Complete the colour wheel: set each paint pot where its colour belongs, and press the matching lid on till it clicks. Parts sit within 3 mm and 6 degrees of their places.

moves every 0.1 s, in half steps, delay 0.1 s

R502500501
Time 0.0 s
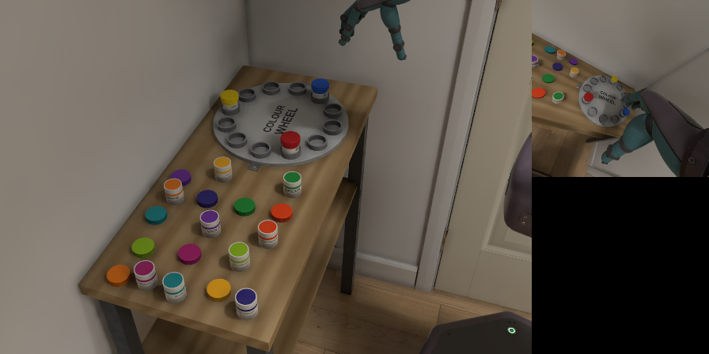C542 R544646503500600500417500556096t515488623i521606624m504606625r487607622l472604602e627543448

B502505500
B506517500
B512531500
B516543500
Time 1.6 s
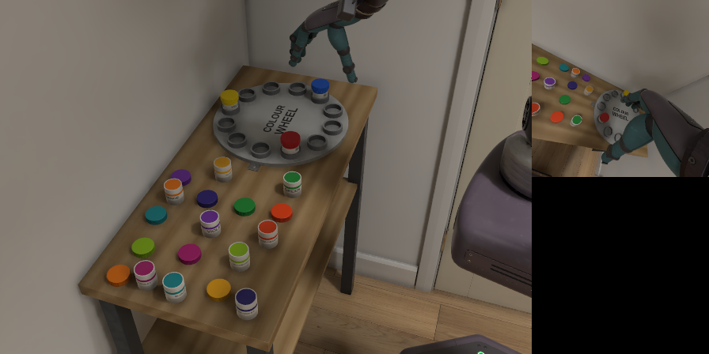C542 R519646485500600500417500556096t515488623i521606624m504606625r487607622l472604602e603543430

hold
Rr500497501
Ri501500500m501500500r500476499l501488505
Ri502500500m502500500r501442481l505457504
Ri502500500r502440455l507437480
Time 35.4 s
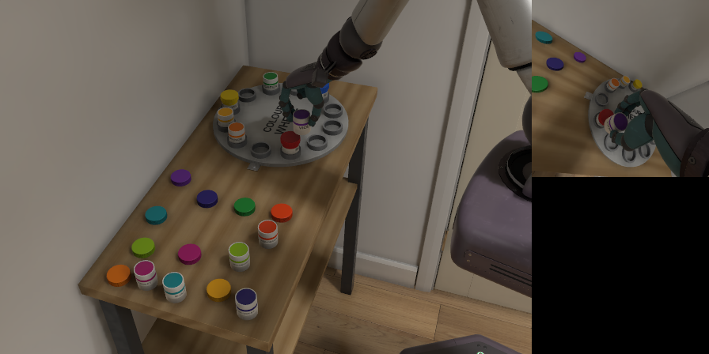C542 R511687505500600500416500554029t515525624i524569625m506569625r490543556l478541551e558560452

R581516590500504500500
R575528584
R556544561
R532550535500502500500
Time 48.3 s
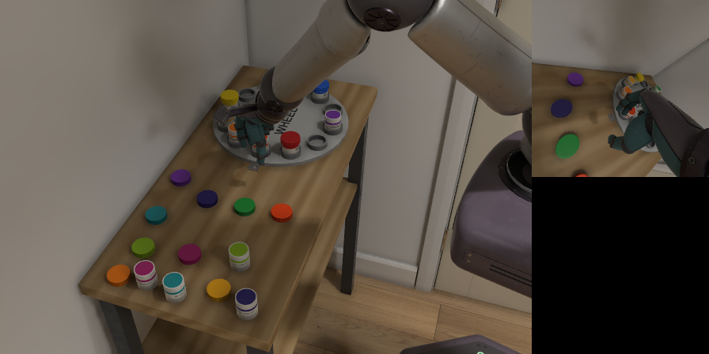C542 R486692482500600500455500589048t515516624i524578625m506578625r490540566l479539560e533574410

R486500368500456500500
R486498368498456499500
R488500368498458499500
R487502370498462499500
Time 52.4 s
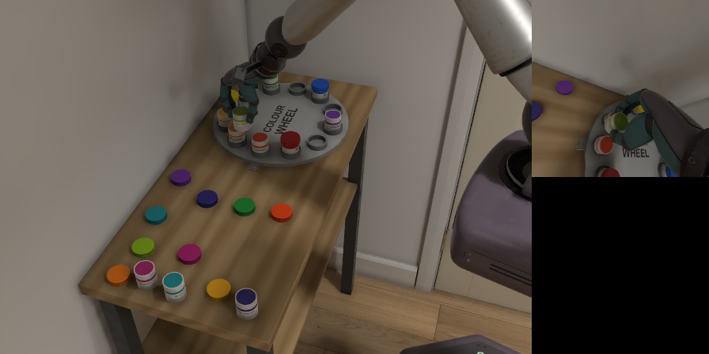C542 R480687509500600500423501564029t515525624i524569625m506570625r490542556l478541551e551570462

R504498633499506502500
R502500631499506502500
R502502631
R503512629500504500500
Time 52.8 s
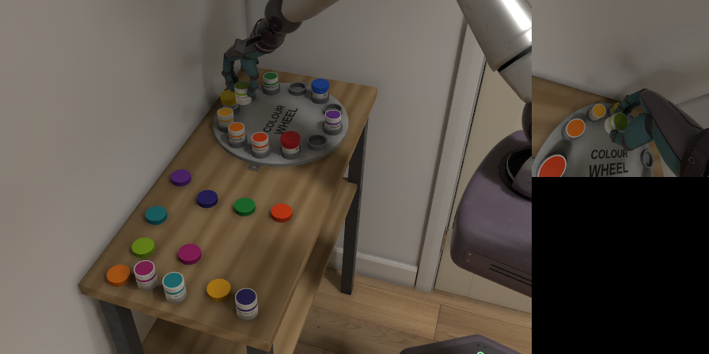C542 R480687537500600500426500567029t515525624i524569625m506570625r490543556l478541551e558580479

R503526621502506501500
R503544590
R503552552501504502500
R501540519
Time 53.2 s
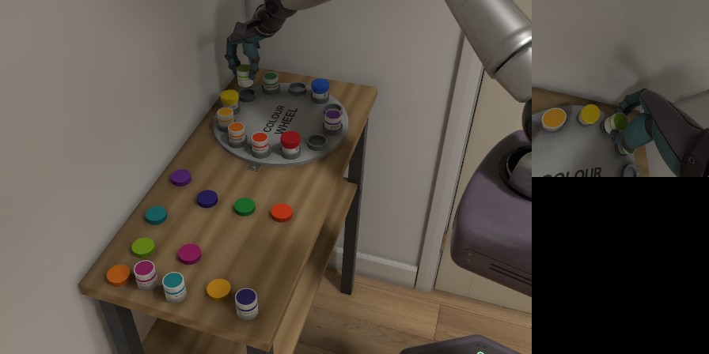C542 R480692559501600500427501569029t515525624i524569625m506570625r490543556l478541551e560596491

R501522504
hold
R501502498
hold
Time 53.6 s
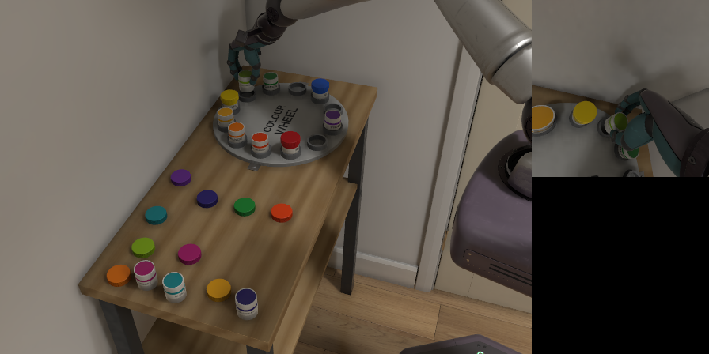C542 R480697562500600500428500569029t515525624i524569625m506570625r490543556l478541551e560602493

hold
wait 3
R501498496
hold
hold
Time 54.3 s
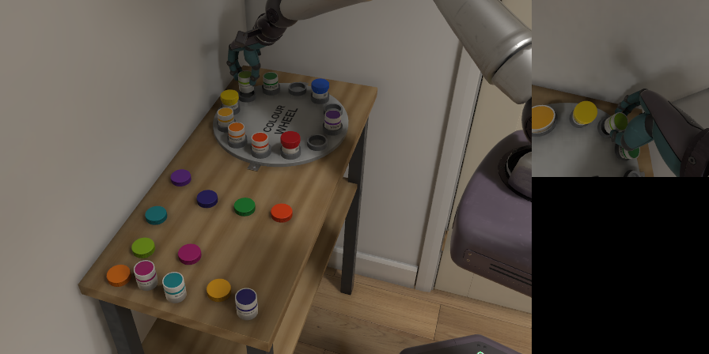C542 R480698561500600500428500569029t515525624i524569625m506570625r490543556l478541551e559602493

hold
R501506496
R501514496
R501520496
R501520498
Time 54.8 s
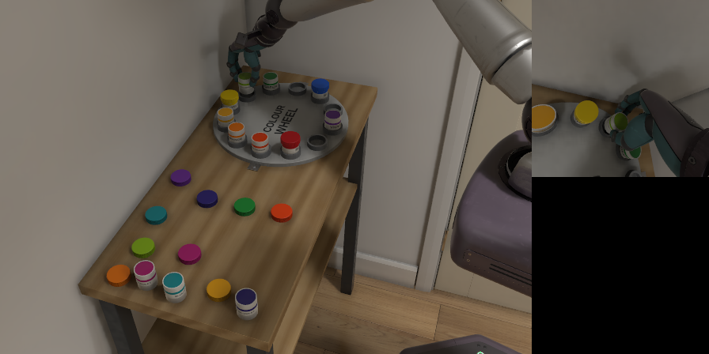C542 R480699561500600500428500569029t515525624i524569625m506570625r490543556l478541551e559602493

R502518499
R502516499
hold
hold
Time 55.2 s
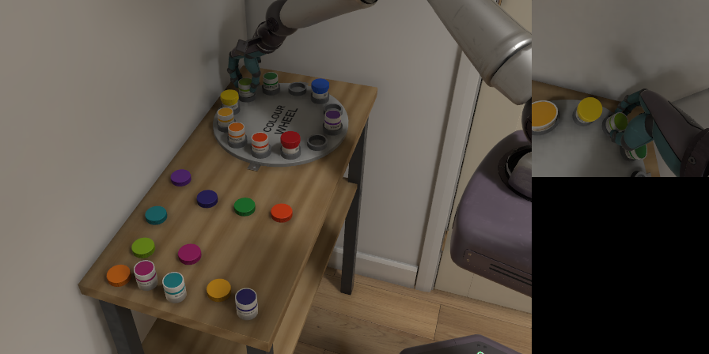C542 R480703561500600500428500569029t515525624i524569625m506570625r490543556l478541551e558604493

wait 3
Rt500506499i500497499m500497499
Rt500501500i500499500m500499500
Rt500498500i500502500m500502500
Rt500496500i500505500m500504500
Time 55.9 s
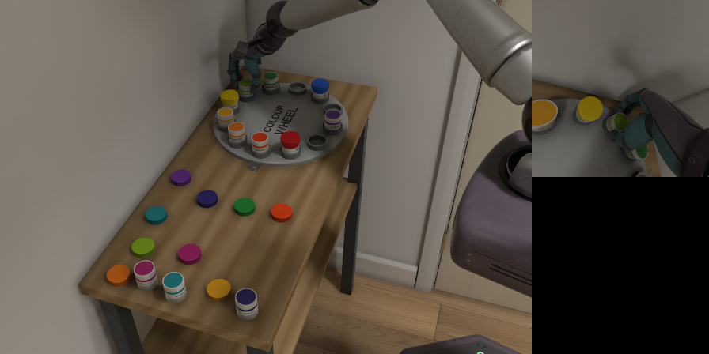C542 R480703561500600500428500569031t515524624i524570625m506570625r490543556l478541551e558605494

Rt500492500i500509500m500509500r500499502l500499501
Rr500497503l501497503
Ri500504500m500504500r500499505l501498505
Rr500499503
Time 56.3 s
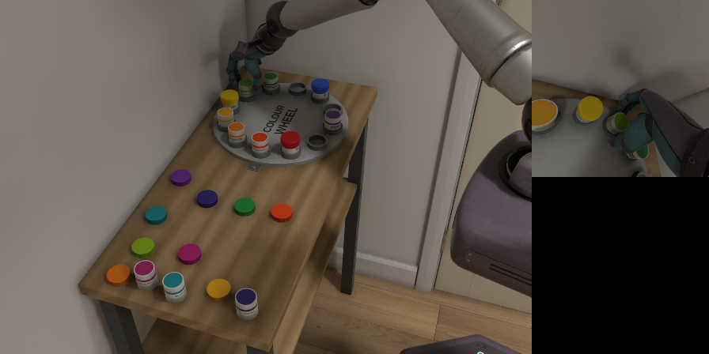C542 R480703561500600500428500569047t515516624i524578625m506578625r490541558l479539553e558605494

R501496498r500501505
Rr500499505l500501503
R501490498
R502478499r500499503l500500502
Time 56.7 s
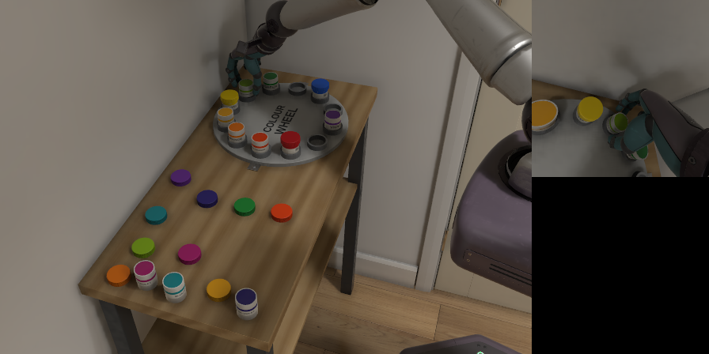C542 R480703561500600500428500569048t515515624i524579625m506578625r490541563l479539556e558605493

R500462492l500500501
R496450478l500500501
R486448451501496498500l500500501
R477460417501492498500
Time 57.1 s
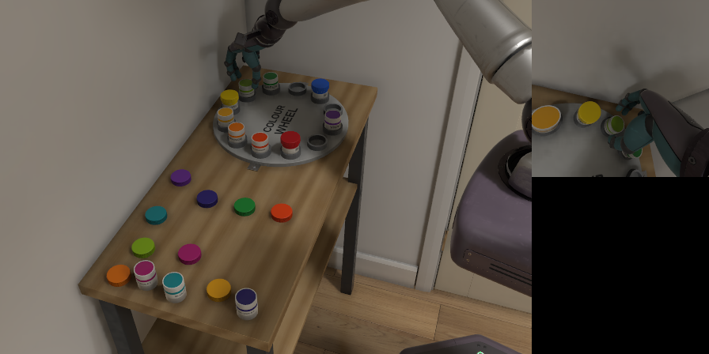C542 R479698560499600500428500569048t515515624i524579625m506578625r490540566l478540559e559600492

R469474390500486500500
R467488377500480500500
R465494375500474500500
R465498375498472499500
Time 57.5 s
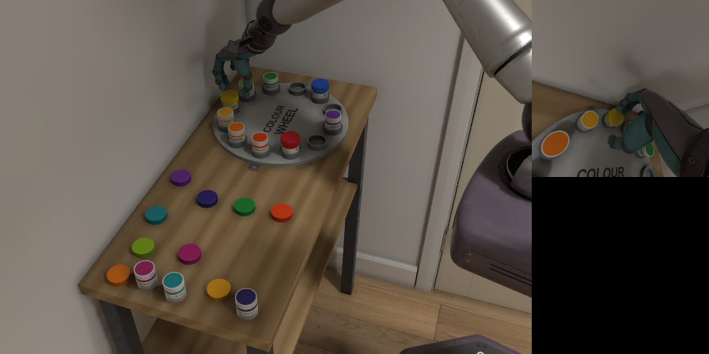C542 R474692540500600501422500562048t515515624i524579625m506578625r490540566l478540559e556589484

R465498375498472499500
R465498375500472500500
R465498377500474500500
R467498377500474500500
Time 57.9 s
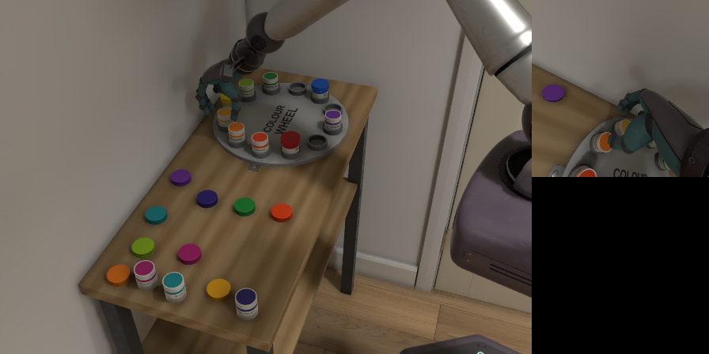C542 R467692517500600500412500547048t515515624i524579625m506578625r490540566l478540559e553583478

R467500377498472499500
R467498375500472500500
R465498375500472500500
R465498375500474500500
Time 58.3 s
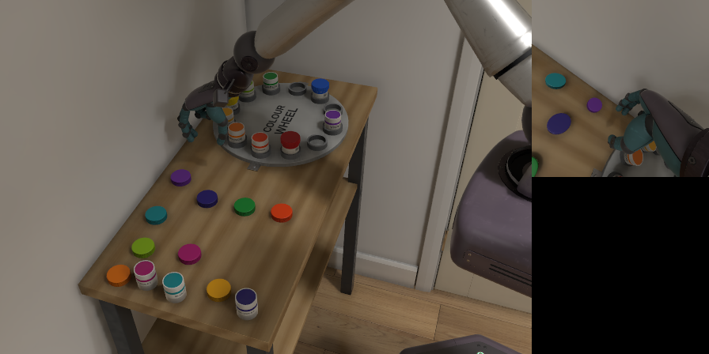C542 R461692494500600501405500532048t515515624i524579625m506578625r490540566l478540559e549579471

R465498377498474501500
R467498377498472501500
R467498377500472500500
R467500377500472500500
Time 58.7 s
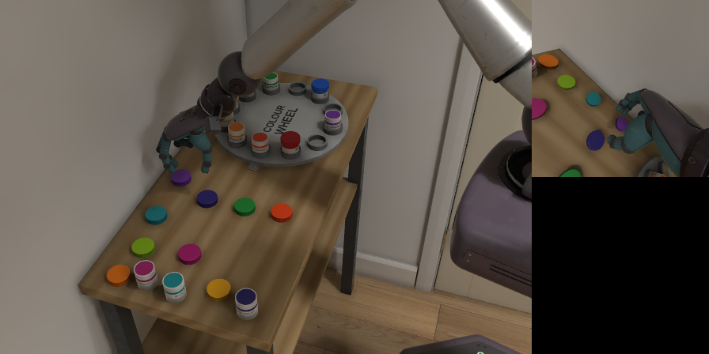C542 R454692472500600500401500515048t515515624i524579625m506578625r490540566l478540559e544577464

R465500375500472500500
R467500377500474500500
R467498377500474500500e470516471
R467498377500474500500e471520476
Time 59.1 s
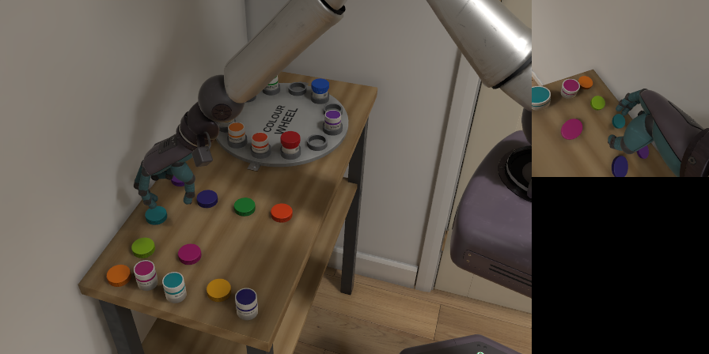C542 R447692449500600501400500498048t515515624i524579625m506578625r490540566l478540559e539578456

R466502379498474501500e467524470
R468510382498478501500e461524454
R473518402499486502500e462524450
R483528431e468524458
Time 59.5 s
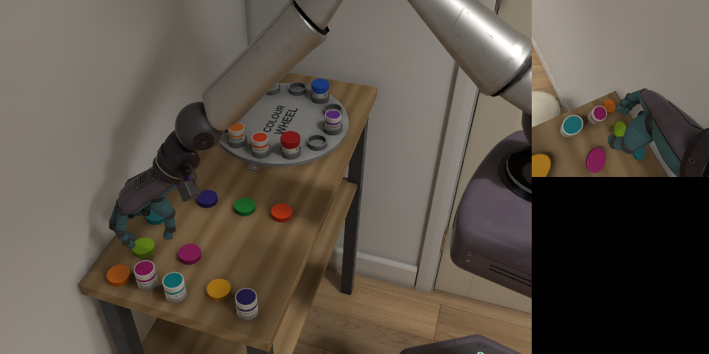C542 R441693427500600500402500483048t515515624i524579625m506578625r490540566l478540559e533582450

R493526465500498500500e476520473
R500514485
hold
R502498499
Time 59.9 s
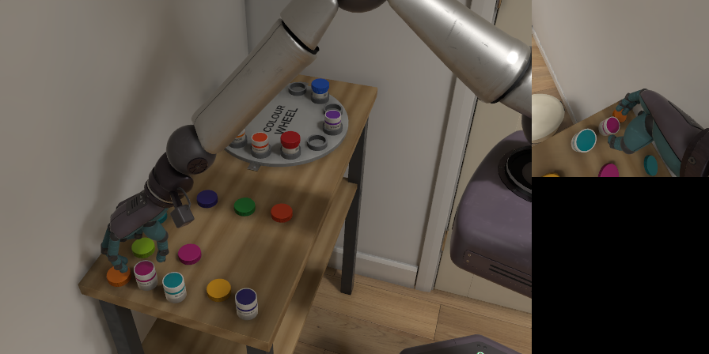C542 R439698420500600500402500481048t515515624i524579625m506578625r490540566l478540559e528585444

hold
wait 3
R503498503
hold
hold
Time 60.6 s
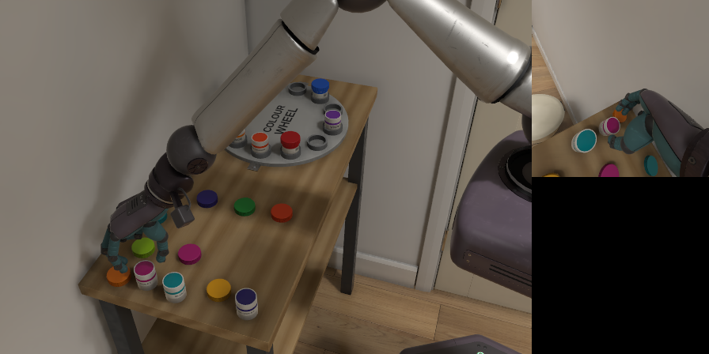C542 R439698420500600500402500481048t515515624i524579625m506578625r490540566l478540559e528585444

hold
R504518501
R504536501t500506500i500494500m500494500
R504542501t500502500i500499500m500499500
R503534503t500507499i500497499m500497499r500500499l501500499
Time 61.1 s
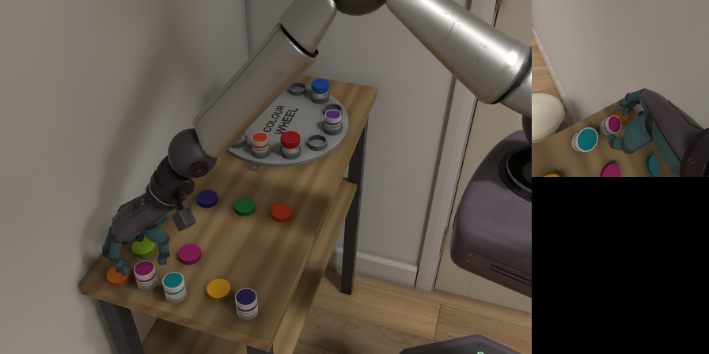C542 R439700420500600500402500481046t515516624i524577625m506577625r490540566l478540559e527586443

R503518503t500504500i500495500m500495500r499500500l501500500
R504508501i500495500m500495500r499500500
Rt500503501m500496501r500500501
Rt500503500i500496500m500496500r501500500
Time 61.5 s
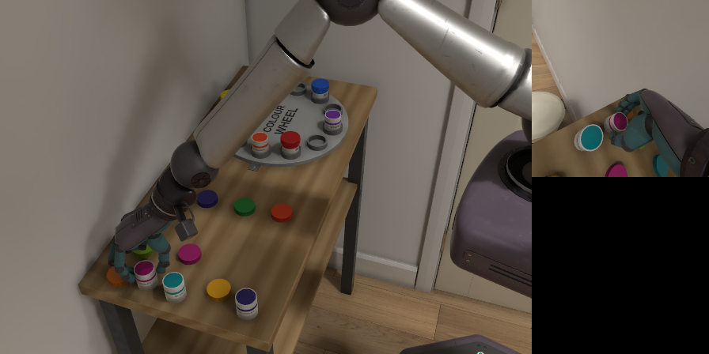C542 R439705421500600500402500481034t515522624i524572625m506571625r490540566l479540559e525589443

R502498501t500501500i500499500m500499500
R502494501t500505499i499498500m500498499r500500499
R503470503t501511497i499496499m500496498r500500497l500500497
R508442508t501514497i499494499m500494498
R522418525500504500500r500500497
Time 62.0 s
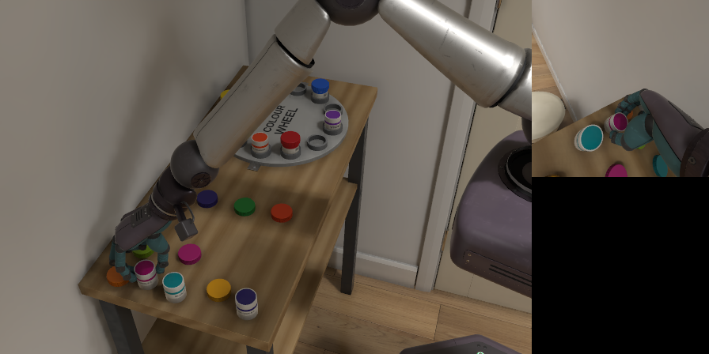C542 R439704421500600500402500481031t515524624i523570625m506570625r490540565l479540559e526588443

R540412544500508500500t501513497i499492498m500493498r500500497l501501498
R559426566500514500500r500500497l501501498
R574450580500516500500r500500497l500501498
R581474590500518500500r500500497l500500498
